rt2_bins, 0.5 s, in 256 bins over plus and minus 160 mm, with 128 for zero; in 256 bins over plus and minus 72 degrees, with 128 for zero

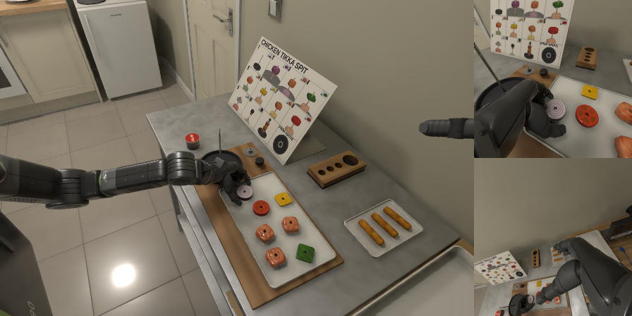R 505 -259 504, 28 77 -57, 81 -51 -29, 96, tips 15 -12 123, 21 106 124, 4 106 125, -13 107 122, -28 104 102. L 535 117 31, 30 -51 -81, -87 -50 0, 43, tips 15 -7 125, 15 -86 125, 6 -43 75, -10 -40 66, -21 -39 60. Camera 189 -271 675, 45 55 -70, 78 -62 2

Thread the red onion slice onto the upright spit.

0 128 128 128 128 128 128 0 128 128 128 128 128 128 128 128 128 128 128 128 128 128 128 128 128 128 128 128 128 193 128 117 128 128 139 128 128 128 128 128 128 128 128 128 128
